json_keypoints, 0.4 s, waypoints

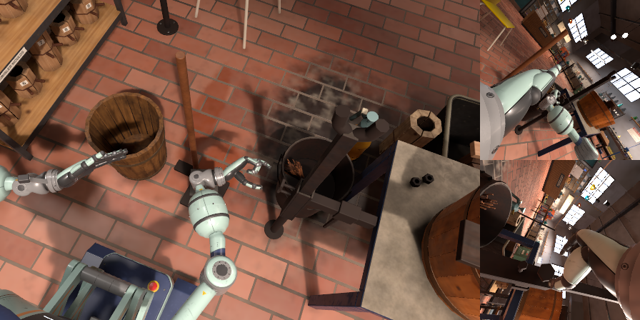R 720 -352 638, -2 -100 -4, 98 -3 21, 40, tips 15 9 124, 15 85 125, 6 43 74, -10 40 66. L 468 47 800, -10 -100 0, -99 10 3, 28, tips 55 -104 75, 26 -140 101, 5 -154 102, -18 -145 97. Camera 291 -354 1719, 39 8 -92, 36 -93 7
{"right": {"points": [721.7, -231.8, 642.3, 690.3, -351.0, 631.7, 748.8, -352.5, 644.4], "thumb": [14.7, 9.2, 123.9], "index": [14.8, 84.8, 125.0], "middle": [6.3, 43.3, 73.8], "ring": [-9.9, 40.2, 65.6]}, "left": {"points": [480.3, 166.0, 799.4, 444.4, 49.0, 800.6, 492.4, 44.2, 799.3], "thumb": [55.3, -103.7, 74.7], "index": [26.0, -140.1, 101.2], "middle": [4.7, -153.8, 102.0], "ring": [-18.0, -144.7, 97.4]}}

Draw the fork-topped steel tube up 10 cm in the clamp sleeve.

{"right": {"points": [721.6, -206.8, 642.3, 690.3, -325.9, 631.6, 748.6, -327.5, 644.3], "thumb": [14.7, 9.3, 123.9], "index": [14.6, 84.9, 125.0], "middle": [6.3, 43.3, 73.1], "ring": [-9.9, 40.2, 65.7]}, "left": {"points": [480.0, 166.0, 799.7, 443.9, 49.0, 800.8, 492.4, 44.2, 799.5], "thumb": [55.3, -103.7, 74.6], "index": [26.8, -142.6, 97.9], "middle": [4.8, -153.9, 102.1], "ring": [-18.0, -144.8, 97.4]}}
